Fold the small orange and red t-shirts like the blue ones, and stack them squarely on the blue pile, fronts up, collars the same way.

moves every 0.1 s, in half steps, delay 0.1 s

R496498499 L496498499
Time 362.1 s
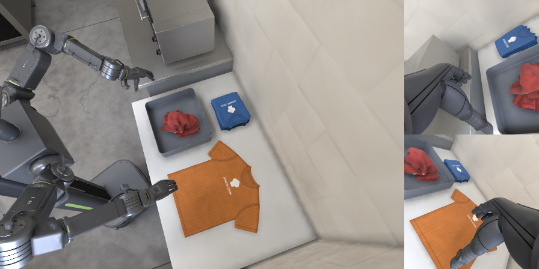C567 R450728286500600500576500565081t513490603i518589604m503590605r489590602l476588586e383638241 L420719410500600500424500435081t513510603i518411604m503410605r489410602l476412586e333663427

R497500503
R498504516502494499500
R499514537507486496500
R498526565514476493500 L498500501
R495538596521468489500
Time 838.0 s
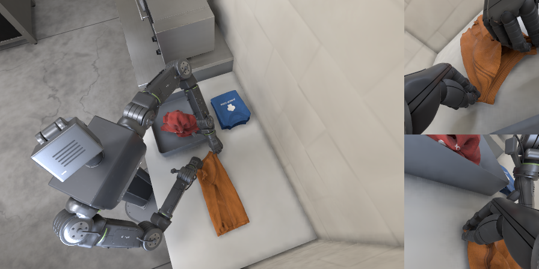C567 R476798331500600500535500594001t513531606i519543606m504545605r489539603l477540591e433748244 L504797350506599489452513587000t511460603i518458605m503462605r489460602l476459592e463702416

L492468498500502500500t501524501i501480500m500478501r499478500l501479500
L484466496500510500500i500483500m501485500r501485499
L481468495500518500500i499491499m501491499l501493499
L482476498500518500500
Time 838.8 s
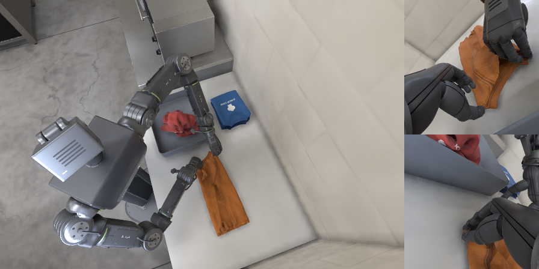C567 R476798331500600500535500594001t513531606i519543606m504545605r489539603l477540591e433748243 L501790350505599488459513590035t513484604i518437605m503437605r490437602l476435592e465694417

hold
L499504498t500499500i500501500r500502500l500502500
L499510496502500500500t501493499i500504499m500502499
L500516490503500503500t500498500i500502500m500502500
L501520488505500503500t500494500i500503500m500502500e526510486
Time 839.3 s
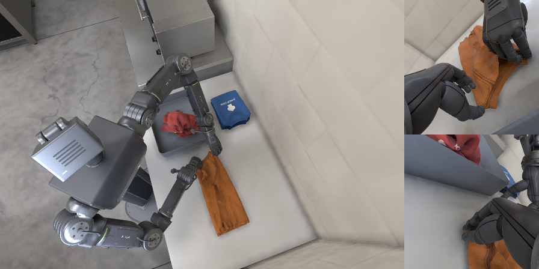C567 R476798331500600500535500594001t513531606i519543606m504545605r489539603l477540591e433748243 L501791350505599488459513590033t513483604i517438605m503437605r490438602l476436592e465695417

L504522484507500504500t500500501i500500501m500499500e536508480
L506524485509500504500t500502500m500501500e543504476
L507524489512500503500i500499500e545498474
L504520491510500502500t500502500m500501500e536500478
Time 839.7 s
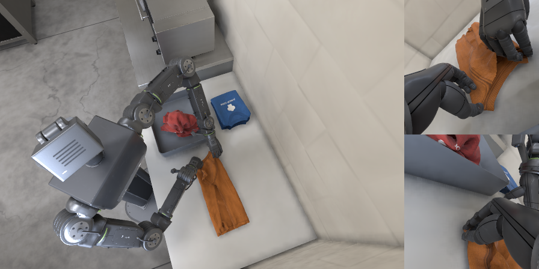C567 R476798331500600500535500594001t513531606i519543606m504545605r489539603l477540591e433748244 L502795348503600492459509591029t513481604i517439606m503439605r490438602l476437592e471697414

L503514495508502502500e527502482
Le517498490
L499504498
Lm500499501
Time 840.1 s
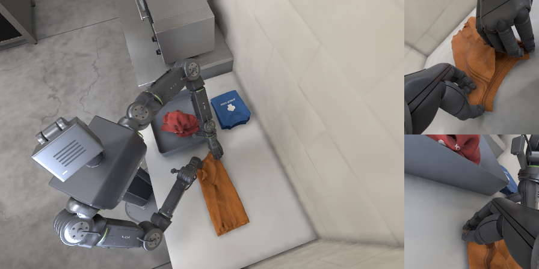C567 R476798331500600500535500594001t513531606i519543606m504545605r489539603l477540591e433748243 L502797347502600495459505591030t513482604i517439605m503440605r490438602l476437592e474696412

hold
L498502500
hold
Li500499500m500498501
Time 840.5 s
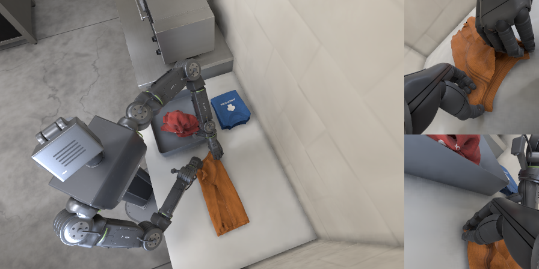C567 R476798331500600500535500594001t513531606i519543606m504545605r489539603l477540591e433748243 L502797347502600496459505591030t513482604i517440605m503440605r490438602l476437592e474696411

Lt500495500i500504500m500504500r500505500l500505500
hold
Li500504500m500505500r500506500l501505500
Lt500496500i500505500m500504500r500506500l501506500
Lt500496500i500505500m500504500r500506500
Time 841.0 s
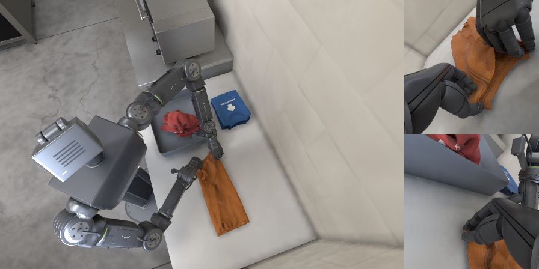C567 R476798331500600500535500594001t513531606i519543606m504545606r489539603l477540591e433748244 L502797347502600495459505591023t513478604i517442605m503443605r490443602l477442592e474696411

Lt500496500i500505500m500504500r500506500l500505500
Lt500495500i500506500m500504500r500506500l500505500
Lt500495500i500506500m500505501r500506500l500505500
Lt500494499i500507499m500505500r500506500l500506500
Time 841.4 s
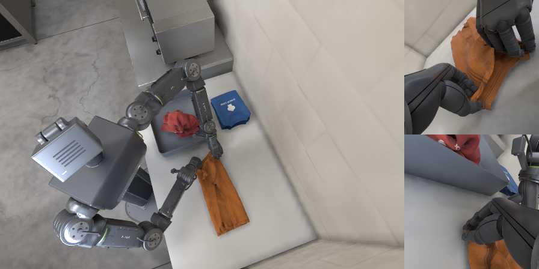C567 R476798331500600500535500594001t513531606i519543606m504545606r489539603l477540591e433748244 L502797346502600495459505591016t513475605i518446606m503447605r490451603l477448592e474696411

Lt500493500i500508499m500506500r500506500l500506500
Li500508499m500506499r500506500l500506500
Lt499493499i500507499m500501499r500505499l500506500
Lt499491499i500508499
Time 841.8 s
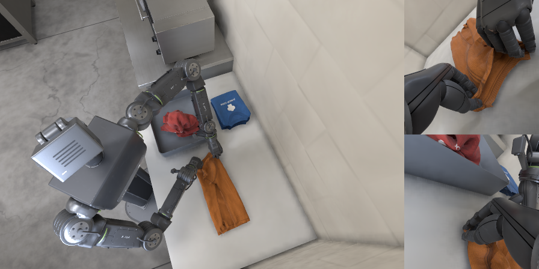C567 R476798331500600500535500594001t513531606i519543606m504545606r489539603l477540591e433748244 L502797346502600495459505591008t513472606i518452606m503451606r489458603l477456592e474696411

Lt499491499i500505499
Lt499491499i500502499r500501500
Lt500491497i499506498m500502500r500499500l500499500
Lt501482493i499510496m501505499l500500499
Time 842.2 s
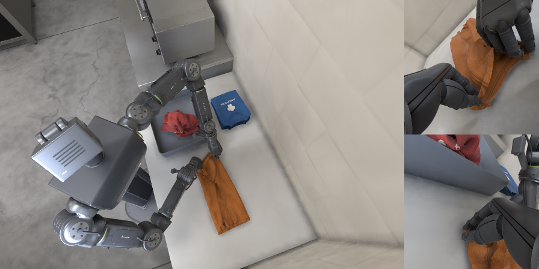C567 R476798331500600500535500594001t513531606i519543606m504545606r489539603l477540591e434748244 L502797347502600495459505591003t513468606i518455606m503450605r489461602l477460592e474696411

Lt502475489i498515494m501507498r500499500
Lt503472487i498515493
Lt502472488m500505498r500501500
Li494513494
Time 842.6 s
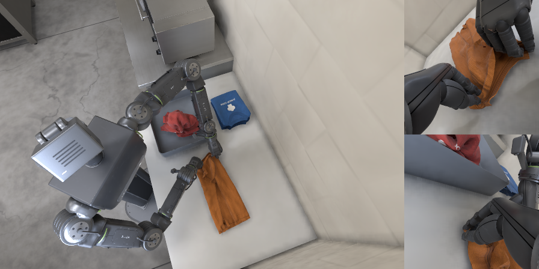C567 R476798331500600500535500594001t513531606i519543606m504545605r489539603l477540591e434748244 L502797347502600496459505591000t513467605i522458605m504454604r489461602l477460591e474696411

hold
hold
Li497517493
hold
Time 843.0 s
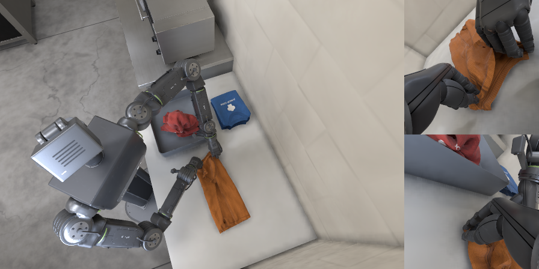C567 R476798331500600500535500594001t513531606i519543606m504545606r489539603l477540591e434748244 L502797347502600495459505591000t511464605i518455606m503454604r489461602l477460591e474696411

hold
hold
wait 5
R499492498 L500494500
R499482496 L500482498
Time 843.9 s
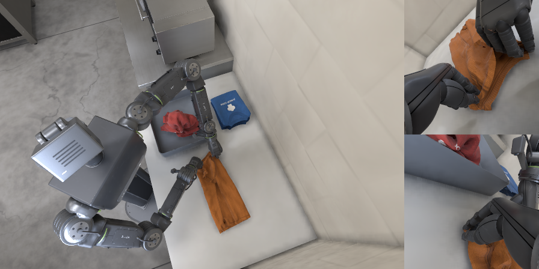C567 R476798331500600500535500594001t513531606i519543606m504545606r489539603l477540591e434748244 L502797347502600496459505591000t511464605i519456606m503454604r489462602l477460591e474696411

R502466492 L501466496499498498500
R502452490 L504452493
R503448486 L502448490t504475489
R503452486500502498500e510490484 L505450489498498500500e485478513
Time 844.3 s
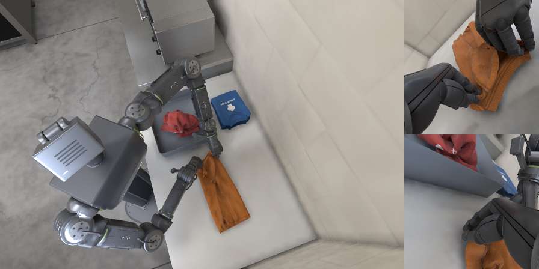C567 R476793330500600500535500594001t513531606i519543606m504546606r489539603l477540591e434748242 L503792346502600495459506591000t511464605i519456606m503454605r489462602l477460591e474693412

R504456484502504499500 L505454489498498500500
R505456481504504499500 L506454483496498499500
R509452473505504497500 L508446475
R511450466505506497500 L510446469496498499500
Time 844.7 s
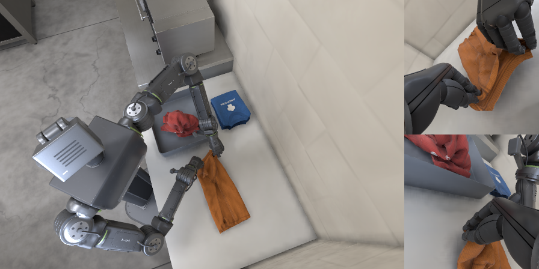C567 R478785327501600502537498593001t513531606i519543606m504546606r489539603l477540591e436746238 L505784344504600494457507590000t511463605i519456606m503453605r489462602l477460591e470690415

R511454462505506497500 L512450466496498499500
R512460466 L512460468496498499500
R509470471504504499500 L511470474496498499500
R506480483 L506480483
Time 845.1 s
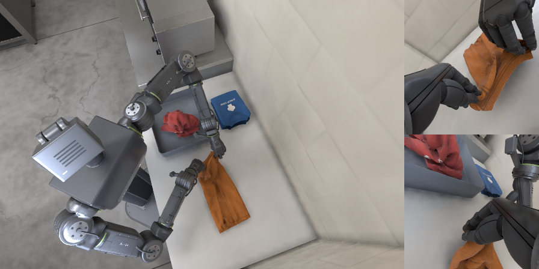C567 R480778322502600504540495592001t513531606i519543606m504546606r489539603l477540591e436744233 L507778339504600492456509590000t511463605i519456606m503453605r489462602l477460591e470690415

hold
R499496496500500500500
hold
hold
hold
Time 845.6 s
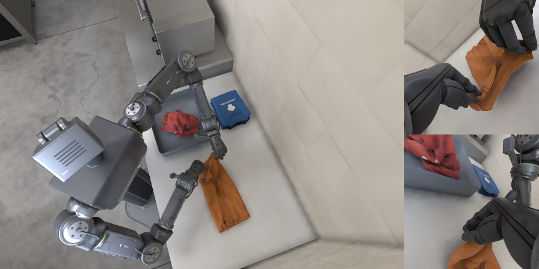C567 R480777321502600505540495591001t513531606i519543606m504546606r489539603l477540591e436744232 L507776338504600491456510589000t510463605i519456606m503453605r489462602l477460591e470689415

hold
L499500498
hold
R497500497
L497500497
hold
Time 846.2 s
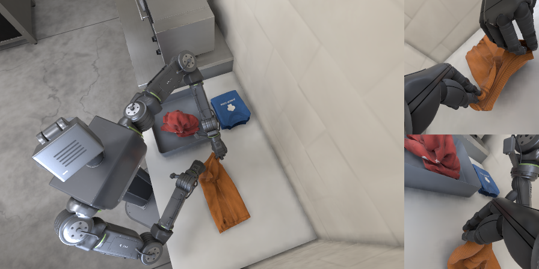C567 R480777321502600505540495591001t513531606i519543606m504546606r489539603l477540591e436744232 L508777338504600491456510589000t510463605i519456606m503453605r489462602l477460591e470689415

hold
R498498500
hold
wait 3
R502492490 L502492490502498500500
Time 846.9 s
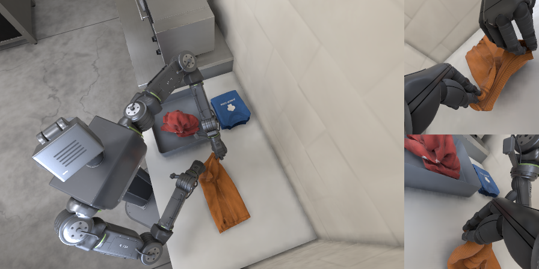C567 R480777320502600505540495591001t513531606i519543606m504546606r489539603l477540591e436744232 L507777338504600491456510589000t510463605i519456606m503453605r489462602l477460591e470689415

R507484479500502500500 L507484481e508500492
R513472464 L514472468504496501500e515500489
R518464453501504502500 L521464458505494503500e522500485
R524460444501504502500 L524462450505494503500e532502477
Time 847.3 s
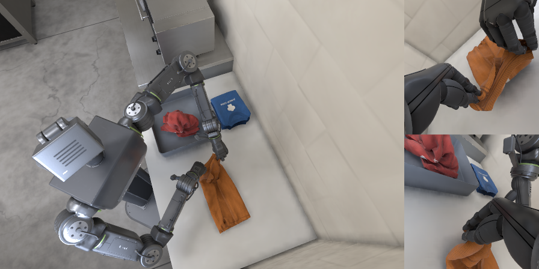C567 R482775317502600505541495591001t513531606i519543606m504546606r489539603l477540591e436743230 L509774335504600492455509589000t510463605i519456606m503453605r489462602l477460591e471689414

R527460441503504503500 L526462445505492503500
R528466437501504502500 L526466443506492501500
R528470437501504502500 L527470441506492501500
R528478435501506502500 L528476437508492502500
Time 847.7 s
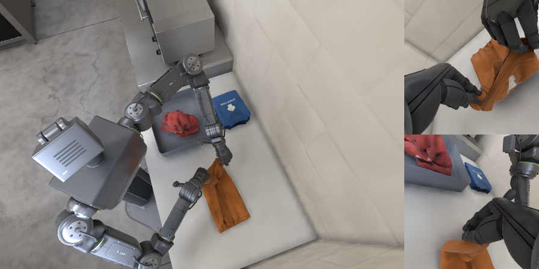C567 R486769308501600506543494590001t513531606i519543606m504546606r489539603l477540591e437740224 L513769327502600496451505587000t510463605i519456606m503453605r489462602l477460591e477689410

R529484433501506502500 L530484435508492502500
R530492429501506502500 L531490433512492503500
R530496427501506502500 L531496431514492503500
R530500427503506503500 L529498431516492504500
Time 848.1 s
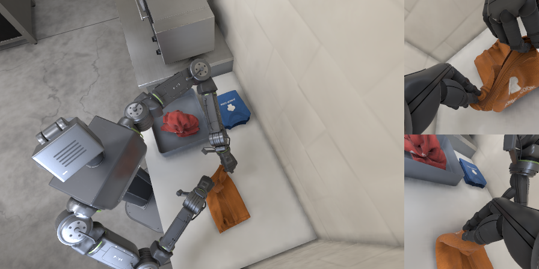C567 R492767297499600507546494589001t513531606i519543606m504546606r489539603l477540591e436736217 L519767316500600502447498585000t510463605i519456606m503453605r489462602l477460591e488689400

R530502429 L529502431516492504500e564492415
R530504429504506501500 L529502431516490504500
R527506431502506500500 L529504431516490504500
R528508429502506500500 L527504431516490504500
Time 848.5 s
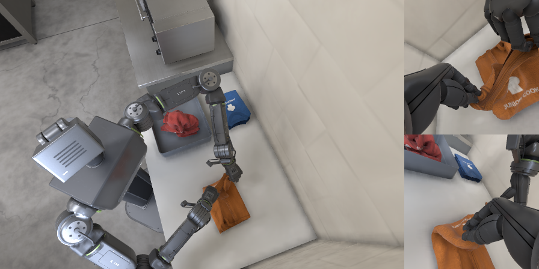C567 R497768286498600509549493587001t512531606i519543606m504546606r489539603l477540591e433735211 L524767306497599510443490582000t510463605i519456606m503453605r489462602l477460591e498688387

R527510431502506500500 L527508431516492504500
R529512431 L527510432516492504500
R529514431502506500500 L526514434516492504500
R527520432 L524518436516494502500
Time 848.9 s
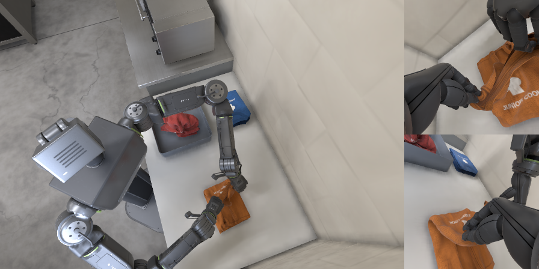C567 R501769277498599510551492586001t512531606i519543606m504546606r489539603l477540591e432734209 L528769297494598517440482578000t510463605i519456606m503453605r489462602l477460591e503688376

R526526434500504500500 L524524436514494501500
R525534438 L523528438512494501500
R525538440498504500500 L523534442512494501500
R524542442 L522538446512494501500e506520407
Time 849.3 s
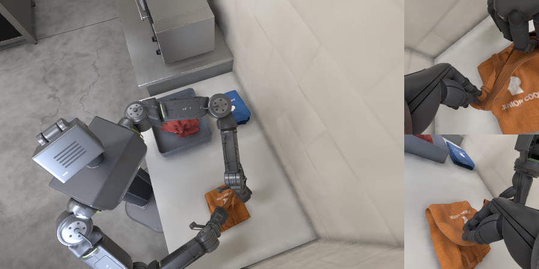C567 R505774266498599510552492585001t512531606i519543606m504546606r489539603l477540591e431733207 L532773287491596525438475574000t510463605i519456606m503453605r489462602l477460591e507690362

R522544444498504500500 L522542446512494501500e502528406
R522546446 L519544447510494500500e498532409
R519548447 L519546447508494500500e493540412
R521550449499502498500 L519548449506494499500
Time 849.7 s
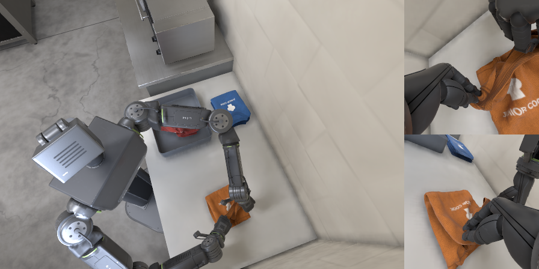C567 R510782257498599510554493584001t512531606i519543606m504546606r489539603l477540591e431733207 L536780278489594531436469570000t510463605i519456606m503453605r489462602l477460591e507695344

R517552455 L520552453506494499500
R515548463496502499500 L516548461
R511538474496500499500 L511538472504496499500
R506524483 L504524483
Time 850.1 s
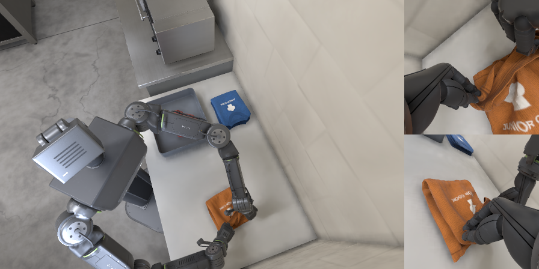C567 R513789250499600509554493584001t512531606i519543606m504546606r489539603l477540591e432734209 L539788271488593534434467567000t510463605i519456606m503453605r489462602l477460591e505702333

hold
hold
hold
hold
hold
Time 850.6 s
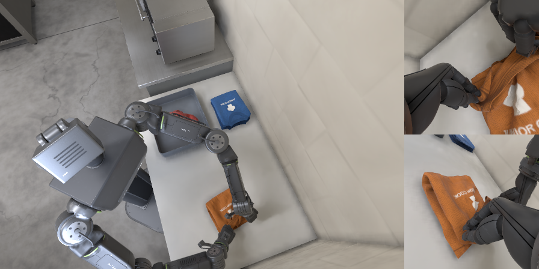C567 R513791249499600508554494584001t512531606i519543606m504546606r489539603l477540591e432735210 L539790270488593534433467567000t510463605i519456606m503453605r489462602l477460591e504704331

hold
R498498501 L499498504
R497498503
hold
hold
R500498502 L500498502
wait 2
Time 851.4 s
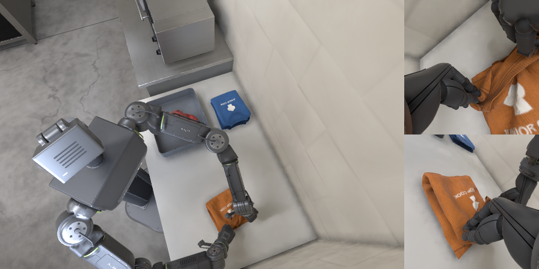C567 R513791249499600508554494584001t512531606i519543606m504546606r489539603l477540591e432735210 L540790270488593534433467567000t510463605i519456606m503453605r489462602l477460591e504704332

hold
R498498500 Ll500500501
R499498498t502520491i498491496m499495497r500504500l499504501 L499498498496500499500t504484493i497510496m500503498r500496501l499497501
R501500496498502500500t501504497i499505500m499504498r499512500l498512501 L501498494494502499500t503501498i499497499m500496499r499489501l499489501
R502500492496504499500t501492499i499513500m500510499r500516501l499517501 L504498493493502496500t502514500i499487500m500490500r500480502l500484500
R504500491492506498500t501489500i500516500m500511500r500515500 L507500489491502496500t504517500i499487499m500490501r500486500
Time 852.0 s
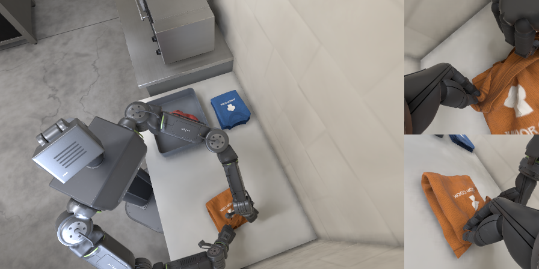C567 R514791249499600508554494584003t512531605i518545606m503549605r488546603l475547592e432734210 L540790270488594533434468568000t510464604i518455606m503450604r489454603l476453592e504704332

R505498489490506498500t500488500i500512499m500509500r501509499l501507499 L507500487489502495500t502516500i499487499r501492499
R507498487490506498500t500495500i500505500m500503500r501505499l501505499 L509498482484502496500t501507500i500495499r500497499l501495500
R510498484488506497500 L512498478481502495500t500502500i500499500
R511498480486508499500r500501500 L514498475477502492500r500499500
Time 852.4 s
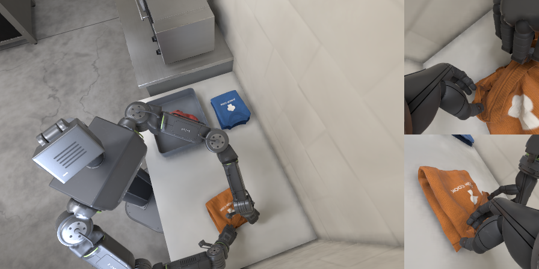C567 R515791247500600503557497582026t513520605i518559605m503559605r489558602l476559592e432734210 L542790267491596527434474570026t513480604i518441605m503442606r489442602l477442592e504705332

R512500478484510498500 L517500473475502492500
R512500478484510498500 L517500473475502492500t500499500
R512498478484510496500 L515498473475504492500
R511488482 L512488478481502493500
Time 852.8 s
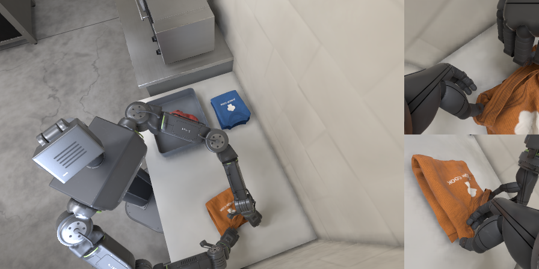C567 R517791243501600495561503579025t513521605i518558606m503558605r489559602l477560592e433733209 L545790262494599515434485573025t513480604i517442605m503442606r489442602l477440592e503706333

R507476487494504499500 L508476483487502495500
R504460493 L505458489493500496500e508478502
R501446494502500500500 L502444492493500496500
R498436500504498501500 L498436500492500498500
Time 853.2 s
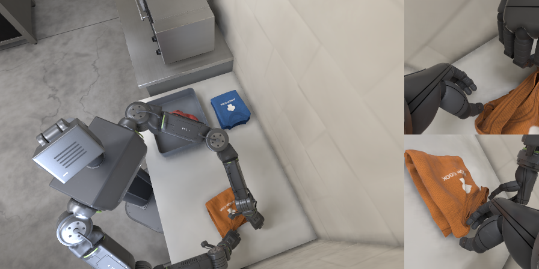C567 R518787241501600492563505578025t513521605i518558606m503558605r489559602l477560592e434731207 L547785259498600507434493575025t513479604i517442605m503442606r489442602l477440592e504705334

R494432507506496501500e505474481 L492434508492502498500
R489434520506496501500 L485436521492504498500
R484440531508496502500 L478440530
R480448540508496502500 L472448540494504499500
